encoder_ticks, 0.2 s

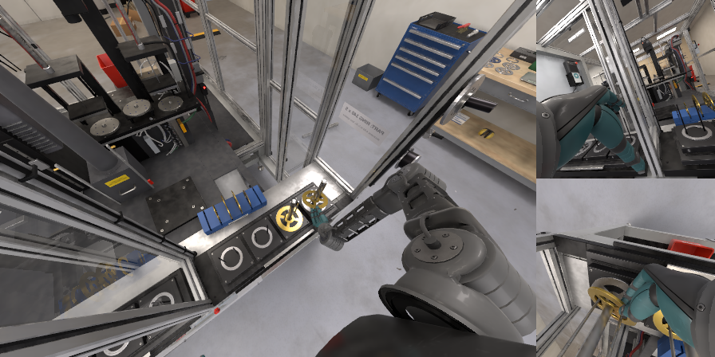R joints 24 63 -102 97 -23 -68 -39, 292 -482 120, 80 -59 -10, -12 0 -99, 0, tips 14 39 124, 18 54 125, 4 53 125, -12 49 120. L joints 12 58 -115 126 -83 -100 131, 174 183 279, 65 -17 -74, -76 -20 -62, 96, tips 15 12 123, 21 -106 124, 4 -106 125, -13 -107 122. Torso joints 637. Base. Camera 210 -48 986, 38 -37 -85, -70 -72 0
2317,2767,889,3155,1790,1275,1606,0,14,39,124,18,54,125,4,53,125,-12,49,120,2183,2705,734,3478,1108,907,3533,96,15,12,123,21,-106,124,4,-106,125,-13,-107,122,637,0,0,2048

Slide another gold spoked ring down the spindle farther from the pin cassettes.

2340,2811,895,3185,1859,1389,1573,0,14,68,109,20,36,116,5,44,121,-11,48,120,2183,2704,735,3478,1108,906,3533,96,15,12,123,21,-106,124,4,-106,125,-13,-107,122,638,0,0,2048
